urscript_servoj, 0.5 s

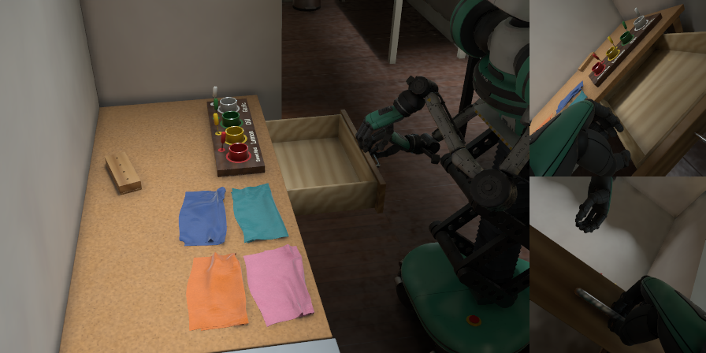R joints -34 14 -5 101 10 44 -2, 362 -208 717, 89 12 -44, 43 6 90, 0, tips 15 38 124, 22 52 126, 5 50 123, -12 48 121, -28 52 110. L joints 42 19 -58 125 7 -98 50, 421 -25 866, 8 1 -100, -97 24 -7, 29, tips 15 -25 124, 21 -69 125, 4 -69 125, -13 -69 122, -28 -72 109. Torso joints 221. Base. Camera 937 1396 1763, -12 -82 -56, -99 15 -1
servoj([-0.5852, 0.2477, -0.0920, 1.7677, 0.1800, 0.7596, -0.0405]) # right
rq_move(255) # right
set_thumb([0.015, 0.038, 0.124]) # right
set_index([0.022, 0.052, 0.126]) # right
set_middle([0.005, 0.050, 0.123]) # right
set_ring([-0.012, 0.048, 0.121]) # right
set_little([-0.028, 0.052, 0.110]) # right
servoj([0.7264, 0.3396, -1.0102, 2.1888, 0.1296, -1.7089, 0.8720]) # left
rq_move(178) # left
set_thumb([0.015, -0.025, 0.124]) # left
set_index([0.021, -0.069, 0.125]) # left
set_middle([0.004, -0.069, 0.125]) # left
set_ring([-0.013, -0.069, 0.122]) # left
set_little([-0.028, -0.072, 0.109]) # left
set_torso([0.221])
set_base([0.000, 0.000, 0.0000])

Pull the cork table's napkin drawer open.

servoj([-0.6039, 0.2434, -0.0925, 1.7771, 0.1812, 0.7674, -0.0411]) # right
set_thumb([0.019, 0.071, 0.107]) # right
set_index([0.019, 0.031, 0.116]) # right
set_middle([0.005, 0.047, 0.122]) # right
set_ring([-0.012, 0.044, 0.119]) # right
set_little([-0.027, 0.047, 0.108]) # right
servoj([0.7256, 0.3404, -1.0114, 2.1931, 0.1277, -1.7113, 0.8732]) # left
rq_move(177) # left
set_thumb([0.015, -0.024, 0.124]) # left
set_middle([0.004, -0.068, 0.125]) # left
set_little([-0.028, -0.072, 0.110]) # left
set_base([-0.028, 0.000, 0.0000])
